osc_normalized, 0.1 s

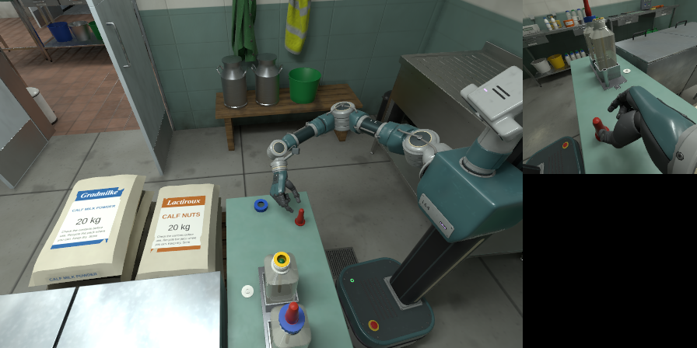R 456 -225 95, -47 51 -72, 73 68 1, 24, tips 15 19 124, 15 74 126, 7 43 74, -10 40 66, -22 39 60. Camera 699 354 890, -14 -69 -71, -97 22 -2

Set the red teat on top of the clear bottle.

[-0.026, 0.032, -0.043, 0.000, 0.000, 0.000, 0.49, 0.000, 0.000, 0.000, 0.000, 0.000, 0.000, 0.000, 0.000, 0.000, 0.000, 0.000, 0.000, 0.000, 0.000, 0.000]
